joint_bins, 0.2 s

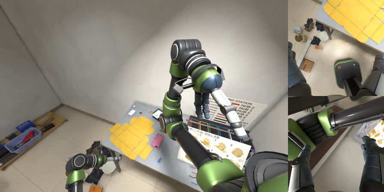R joints 2 60 124 -1 99 17, 250 -249 1555, -61 -16 -77, 78 -26 -57, 126, tips 0 -75 146, 12 74 147, -12 74 147. L joints 8 -8 116 48 -96 67, 490 171 996, 48 -13 -87, -26 -97 0, 126, tips 0 103 127, 12 -102 129, -12 -102 129. Torso joints 755. Base. Head -13 37. Camera 119 -19 1776, 78 -18 -60, -22 -98 0

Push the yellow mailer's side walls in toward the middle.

129 107 119 125 114 150 255 128 128 128 128 128 128 128 128 128 128 128 128 128 128 128 255 128 128 128 128 128 128 128 128 128 128 128 128 128 128 128
